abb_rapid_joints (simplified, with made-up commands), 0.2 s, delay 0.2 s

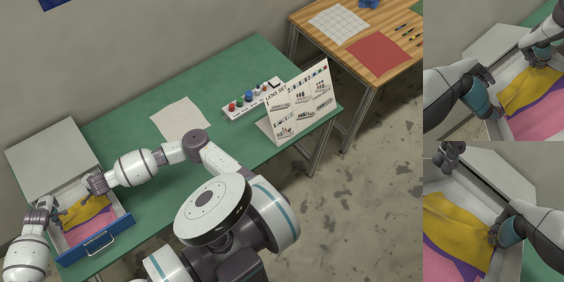R joints 96 2 -92 80 38 -74 76, 749 266 58, -1 -1 -100, 99 16 -1, 0, tips 21 46 154, 30 63 155, 5 60 154. L joints 96 77 -84 106 67 -47 27, 708 452 142, 0 0 -100, -99 16 0, 70, tips 21 -12 153, 30 -103 154, 5 -103 154. Torso joints 474. Base. Camera -260 201 1742, 46 -27 -85, -57 -82 -5
T_ROB_R: MoveAbsJ [96.3,2.2,-91.8,79.7,37.8,-73.8,76.4], v10, fine, tool0;
T_ROB_R: g_MoveTo 0.0;
T_ROB_R: Set_thumb [21.1,46.0,154.2];
T_ROB_R: Set_index [30.1,62.9,155.0];
T_ROB_R: Set_middle [5.5,60.3,153.9];
T_ROB_L: MoveAbsJ [96.2,77.1,-83.6,105.7,66.8,-46.7,27.5], v10, fine, tool0;
T_ROB_L: g_MoveTo 70.4;
T_ROB_L: Set_thumb [21.4,-12.3,153.2];
T_ROB_L: Set_index [30.0,-103.1,154.4];
T_ROB_L: Set_middle [5.4,-103.1,154.0];
Set_torso [473.7];
Set_base [0.0,0.0,0.0];

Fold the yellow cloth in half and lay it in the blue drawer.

T_ROB_R: MoveAbsJ [96.7,2.8,-90.4,81.5,41.0,-75.8,75.6], v60, fine, tool0;
T_ROB_R: Set_thumb [23.0,64.1,148.6];
T_ROB_R: Set_index [28.9,51.1,151.0];
T_ROB_R: Set_middle [6.0,56.6,152.1];
T_ROB_L: MoveAbsJ [96.1,77.1,-83.7,105.6,66.8,-46.6,27.5], v10, fine, tool0;
T_ROB_L: g_MoveTo 70.6;
T_ROB_L: Set_thumb [21.3,-11.9,153.8];
T_ROB_L: Set_index [30.1,-103.2,154.4];
Set_base [0.0,-0.2,0.0];
